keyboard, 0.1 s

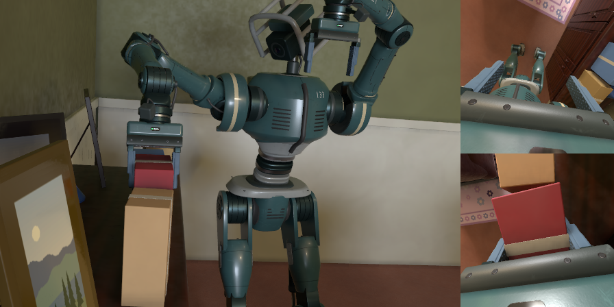R -133 278 886, 6 95 -31, -98 0 -20, 74. L 254 29 1164, 0 100 0, -96 0 -29, 110. Camera 457, 2 22 97, 100 -9 0

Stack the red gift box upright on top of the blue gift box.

R> r21 x5
